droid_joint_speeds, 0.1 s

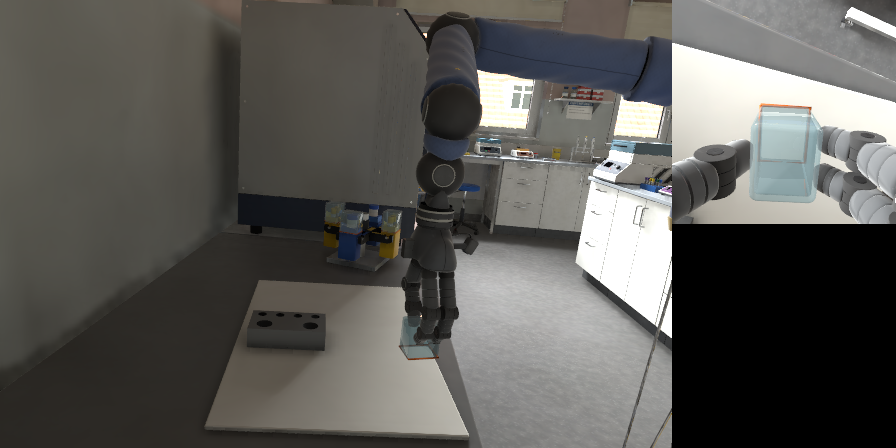R joints 98 15 -114 99 -67 3 74, 727 36 113, 1 1 -100, -17 98 1, 40, tips 0 -32 176, 15 31 177, -15 31 178. Torso joints 820. Base. Camera 934 781 463, -6 -97 -24, -100 5 7

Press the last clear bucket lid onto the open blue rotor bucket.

[0.20, 0.09, 0.03, 0.13, -0.06, 0.15, 0.03, 0.83, 0.000, 0.000, 0.000, 0.000, 0.000, 0.000, 0.000, 0.000, 0.000, 0.007, 0.000, 0.000, 0.00]
